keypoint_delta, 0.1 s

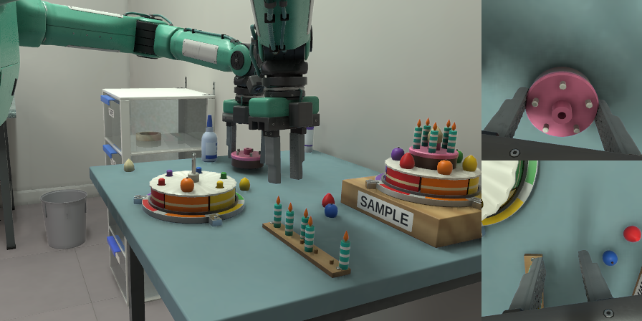R 76 188 703, 5 100 -8, 78 1 62, 38. L 22 226 1001, 0 100 0, 87 0 -50, 73. Camera 260, 1 23 97, 100 -3 0

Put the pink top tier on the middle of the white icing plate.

R554512500486502520498501503 L485475459495499510505499488
